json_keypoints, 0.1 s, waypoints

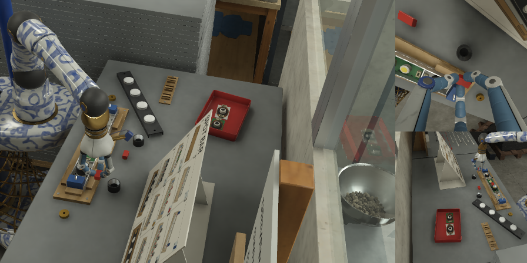R 387 -383 78, 1 -1 -100, -6 -100 1, 12, tips 0 -13 144, 13 6 145, -14 6 145. Base. Camera 653 -1353 1110, 0 76 -65, 99 8 10
{"arm": {"points": [386.4, -381.8, 198.4, 388.4, -367.0, 78.3, 386.5, -399.0, 78.6], "thumb": [0.0, -13.1, 144.2], "index": [12.8, 5.6, 145.1], "middle": [-13.7, 5.9, 144.8]}, "base": [0.0, 0.0, 0.000]}

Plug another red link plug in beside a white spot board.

{"arm": {"points": [349.8, -324.0, 202.3, 350.8, -315.1, 82.2, 349.7, -335.1, 82.4], "thumb": [0.0, -3.3, 139.0], "index": [-4.3, -1.9, 135.1], "middle": [4.1, -1.1, 134.9]}, "base": [-0.1, -0.1, 0.000]}
